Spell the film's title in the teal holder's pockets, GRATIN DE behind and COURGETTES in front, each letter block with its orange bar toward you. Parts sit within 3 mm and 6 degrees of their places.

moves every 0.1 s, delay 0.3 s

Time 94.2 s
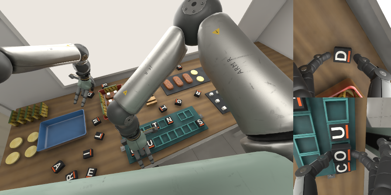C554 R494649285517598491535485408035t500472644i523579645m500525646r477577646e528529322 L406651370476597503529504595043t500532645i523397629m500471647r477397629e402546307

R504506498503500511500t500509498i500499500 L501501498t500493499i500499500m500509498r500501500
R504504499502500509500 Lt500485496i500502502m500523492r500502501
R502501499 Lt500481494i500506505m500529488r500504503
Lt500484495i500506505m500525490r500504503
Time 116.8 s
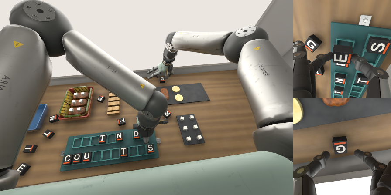C554 R530648402494598521400495496052t500464645i523602629m500534647r477602629e571547329 L496643303490599513513515402035t500528645i523416643m500475647r477422645e448529312

R500510500t500505500m500496500 L499508499
R500508498t500508498i500498502m500489497r500498502 L498504497
R499505498t500501500i500501500m500499500r500501500 L498502496499500501500
Rt500504500m500496500 L500504498496500505500
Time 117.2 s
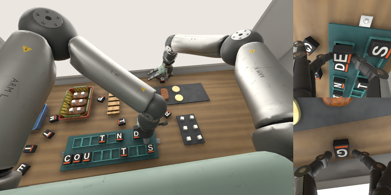C554 R531653402495598521400496496038t500471645i523602629m500527647r477602629e569550329 L496648303490599513514515402035t500528645i523416643m500475647r477422645e449532313

R499500499t500506499i500499501m500492499r500499501 L502507501492500508500
R500500499t500516495i500496504m500476491r500495505 L501505501494500506500
Rt500523491i500494505m500466484r500494505 Lt500492498m500513497
Rt500519493i500492506m500471487r500494505
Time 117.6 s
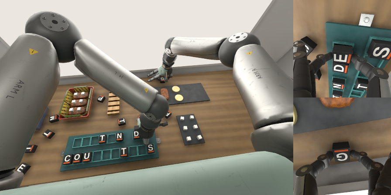C554 R530654402495598521400496496031t500474645i523602630m500523646r477603629e569551329 L496650302484598507513509401035t500527645i523416643m500474647r477422645e453534313

Ri500493505m500473489r500494505 L499499499500500500500
Rt500517495i500493505m500476491r500494505
Rt500515496i500493504m500478492r500493505 L499500499
R500498499t500514496i500493504m500480493 Lt500494499i500497498m500509498
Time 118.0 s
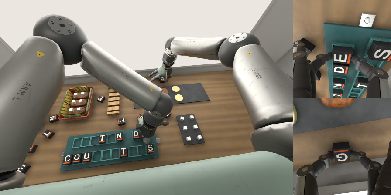C554 R530655402495598521400496496028t500476644i523594636m500521646r477596635e569551329 L496650303482598505513508401035t500527645i523416643m500474647r477422645e454535313

R499495499t500513496i500493504m500481493 L499501499t500498499i500499499m500503499
R499490498t500512497i500493504m500482494r500497502 Lt500501500i500499500m500499500
R497483497i500493504m500483494r500496502
R495477495t500511497m500484495 Lt500501500i500498499m500499500
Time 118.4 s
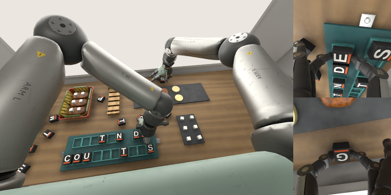C554 R531654402495598521400496496028t500476644i523586641m500522646r477589640e569551329 L496651303482598505513508401036t500527645i523416643m500474647r477422645e454535313

R492474492t500510497m500485495 Lt500501500
R488473489499501501500m500486495r500496502 L499497499t500503500i500496498m500497500r500495498
R484475485499502501500t500509497i500499500r500496502 L499491499t500508500i500492495m500493500r500489494
R480478482499502501500m500487496r500496502 L499483499t500510500i500493496m500491500r500484491
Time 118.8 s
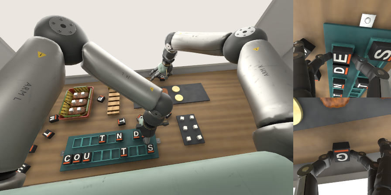C554 R529645401495598521400496496029t500475645i523580645m500522646r477585642e571546328 L496651303482598505513508401039t500529645i523415643m500472647r477422645e454535313

R476485480499502501500i500499500r500497501e494491500 L498470499501499500500i500489492r500484490
R474490478499502501500i500499500r500497501e491494501 L494459500501495500500i500493495r500486491
R473496477499502501500r500497501e491498501 L485462503501486499500i500492494r500491493
R473498477499502501500 L474473506502476498500i500494495r500495496e467472493
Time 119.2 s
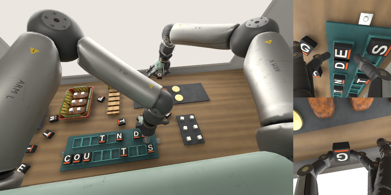C554 R521637394494598520400494499029t500475645i523578645m500522646r477581644e572540328 L496643302482598506513508401054t500537645i523408638m500465647r477408637e452530312

R472499477499502501500 L463486509504465497500i500495496r500497497e459480493
R473499477499502502500 L456495510504458498500i500496496e450495496
R473500477499503502500 L453499510504455498500e444505495
R473499478 L452500511504454498500r500497497e444506491
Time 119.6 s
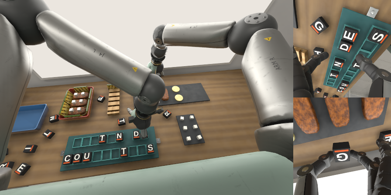C554 R509636385493598519400493503029t500475645i523577645m500522646r477578645e568539328 L486632305483599503546511412058t500539645i523400632m500463647r477400631e438519310

R473499477499502501500 L452500511503454499500
R474499477499502501500 L453499511503454499500
R475499477499503501500 L454500510503455500500
R475499477499502501500 L454500511503455501500
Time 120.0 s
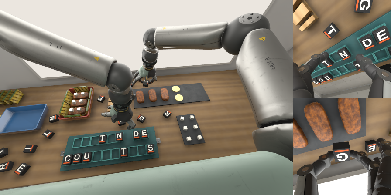C554 R498636376492598518401491506029t500475645i523577645m500522646r477578645e564540329 L466631310486599498592512462058t500539645i523398629m500463647r477400631e414521306

R475499478499502501500 L454499511502455502500
R475499477499502502500 L455499511501455502500e464506478
R474500477499503502500 L454499511501454502500e469507478
R475499478 L454499511502454503500e472507478
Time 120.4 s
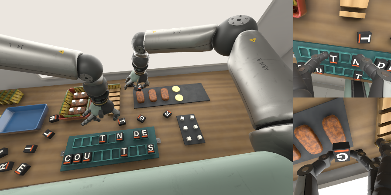C554 R486636367491598517401489510029t500475645i523577645m500522646r477578645e558541329 L446631316489599493595512529058t500539645i523398629m500463647r477400631e394525297

R475499477499502501500 L453499511501454504500e476508480
R475499477499502501500 L454499511500455504500e479509482
R475500477499503501500 L455500511500455504500e484508485
R475499478499503502500 L455500511500455505500
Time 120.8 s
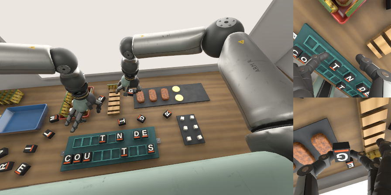C554 R475636357490598516402488513029t500475645i523577645m500522646r477578645e550542329 L425631321493599488554514583058t500539645i523398629m500463647r477400631e380527287

R476499478499502502500 L454499512500455506500
R476499478499502501500e476501495 L455499511499455506500
R476499478499502501500e475499494 L456499511498455507500
R476499478500502502500e477502494 L455499511498456507500e503499504
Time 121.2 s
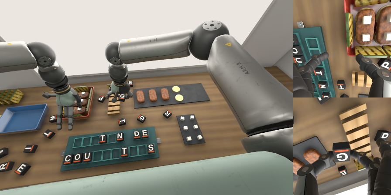C554 R464636348488598515403486517029t500475645i523577645m500522646r477578645e542544328 L405632326496599484488515598058t500539645i523398629m500463647r477400631e373531280

R477499479499502502500 L455499511498456508500e505498506
R480499481499502501500 L455498511498455509500e506503509
R485499485 L458499510497458509500
R488499488500501501500 L462499509498462508500
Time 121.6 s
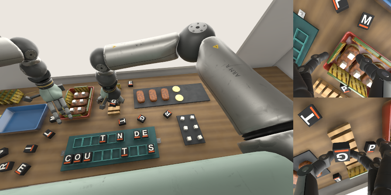C554 R453636339487598515403484521029t500475645i523577645m500522646r477578645e532544326 L385632331499598479428514567058t500539645i523398629m500463647r477400631e373532280

R492499492 L472500506498472506500
R496499495 L484499503499483504500
L494499501500492502500
R501499498500501500500 L499498500500498501500
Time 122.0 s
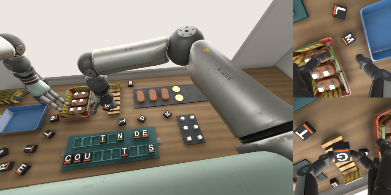C554 R447636334487598515404484522029t500475645i523577645m500522646r477578645e527545324 L369632335502597476402507518058t500539645i523398629m500463647r477400631e376536284

hold
hold
hold
hold
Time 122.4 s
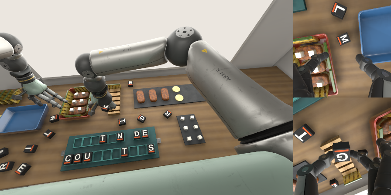C554 R446636334487598515404484523029t500475645i523577645m500522646r477578645e526545324 L367632336502597475401505511058t500539645i523398629m500463647r477400631e377536286

R503498499 L503498498
L504498497
R503498500
hold
hold
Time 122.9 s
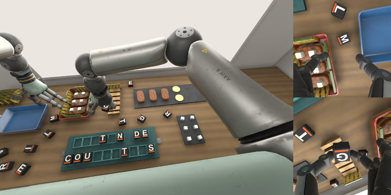C554 R446636334487598515404484523029t500475645i523577645m500522646r477578645e526545324 L367632336502597475401505511058t500539645i523398629m500463647r477400631e376536285

hold
B499500503
B495501513
R501499498 B489501530
B484501546
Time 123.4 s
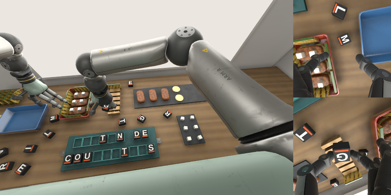C554 R447636334487598514404484523029t500475645i523577645m500522646r477578645e526545324 L367632336502597475401505512058t500539645i523398629m500463647r477400631e376536285

L499498495 B480501558
B477502565
B476502566
B478502560
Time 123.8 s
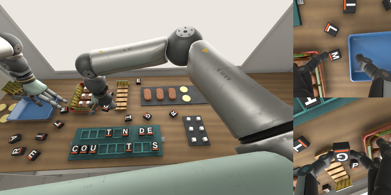C554 R446636333487598514404484523029t500475645i523577645m500522646r477578645e526545323 L367632335502597475401505511058t500539645i523398629m500463647r477400631e376536284

B482501551
B487500536
B493500520
hold
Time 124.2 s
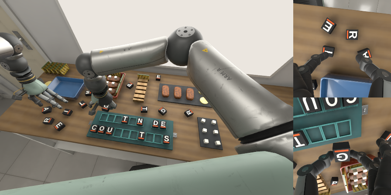C554 R447636334487598515404484523029t500475645i523577645m500522646r477578645e527545325 L368632336502597476401505511058t500539645i523398629m500463647r477400631e377536286

hold
hold
hold
hold
